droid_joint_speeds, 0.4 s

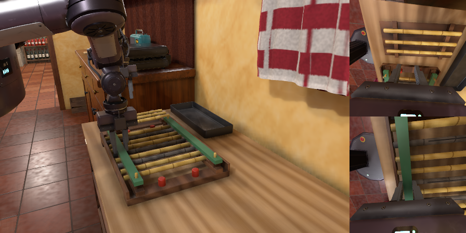R joints 102 10 -114 106 -66 5 85, 384 7 63, 0 0 -100, 98 18 0, 23. L joints 119 72 -121 114 -75 13 51, 428 304 142, 3 -19 -98, 98 17 0, 36. Torso joints 628. Base. Camera 385 -742 430, 21 91 -35, 97 -24 -3

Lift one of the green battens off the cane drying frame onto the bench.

[0.09, 0.03, 0.07, 0.05, -0.06, 0.09, 0.03, 1.00, 0.00, 0.00, 0.00, 0.00, 0.01, -0.01, 0.00, 0.67, 0.003, 0.000, 0.000, 0.000]
